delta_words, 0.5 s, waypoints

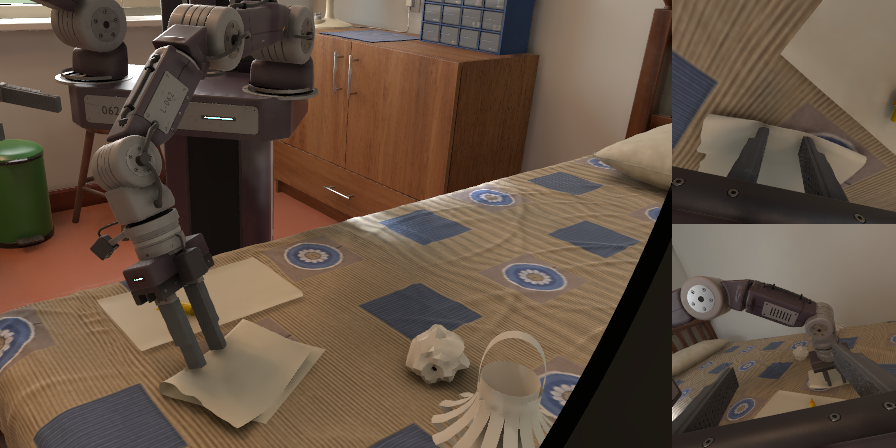R -435 235 902, 96 7 -27, -27 11 -96, 110. L -152 493 717, 37 91 -16, 40 0 91, 37. Camera 1112, 2 39 92, 100 -4 0

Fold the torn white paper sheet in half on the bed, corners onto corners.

R right 0 tipaway 0 L down 6 tipaway 0
